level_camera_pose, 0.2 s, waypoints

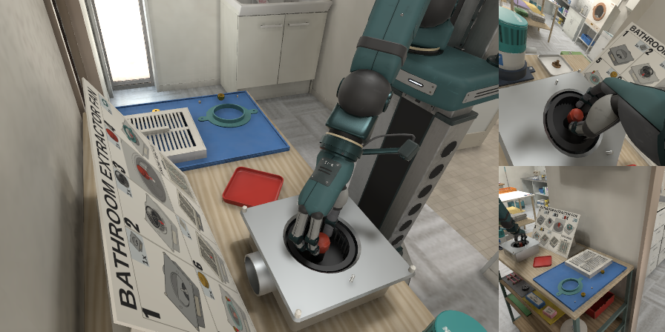R 137 415 323, 11 99 -13, -72 -1 -70, 31, tips 13 23 124, 22 69 125, 4 69 124. Base. Camera 496, 3 64 77, 100 -5 0
R534604331511599487428499430031t500500500i500500500m500500500 B500500500

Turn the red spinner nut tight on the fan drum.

R535604331462593501494499400033t500499500i500502500m500502501 B501500500
